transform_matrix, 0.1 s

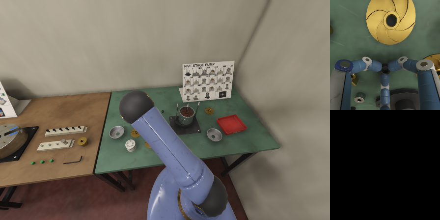R 484 168 867, 0 0 -100, 50 86 0, 15, tips 0 -15 131, 14 7 131, -13 7 131. Base. Head -9 49. Camera 18 139 1616, 65 -10 -75, -15 -99 0
matrix: -0.863 0.505 0.002 0.484 0.505 0.863 -0.003 0.168 -0.003 -0.002 -1.000 0.867; gripper: 0.015; thumb: 0.000 -0.015 0.131; index: 0.014 0.007 0.131; middle: -0.013 0.007 0.131
base: 0.000 0.000 0.000
head: -0.149 0.851

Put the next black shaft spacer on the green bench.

matrix: -0.863 0.505 0.009 0.485 0.505 0.863 -0.006 0.168 -0.011 -0.001 -1.000 0.860; gripper: 0.000; thumb: 0.000 -0.012 0.128; index: 0.005 0.003 0.126; middle: -0.004 0.003 0.125
